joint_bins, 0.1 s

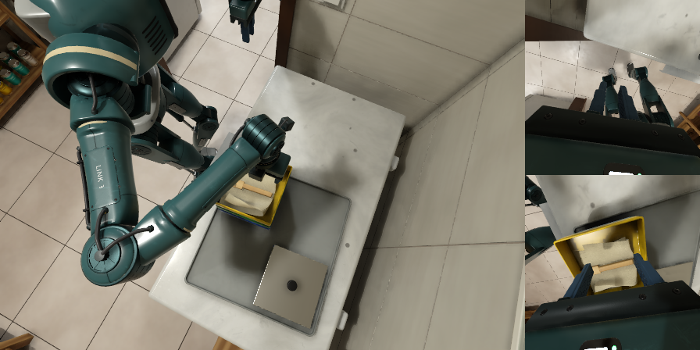R joints 80 84 -76 123 -89 94 -22, 349 -360 173, 1 0 -100, 88 -48 0, 73. L joints 89 27 -78 118 94 -100 64, 347 56 208, 0 -1 -100, -46 -89 1, 22. Torso joints 438. Base. Camera 320 -553 779, 4 30 -95, 100 -10 2

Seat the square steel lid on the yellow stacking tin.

126 132 129 115 128 127 122 127 128 128 128 128 128 128 128 51 128 128 128 128
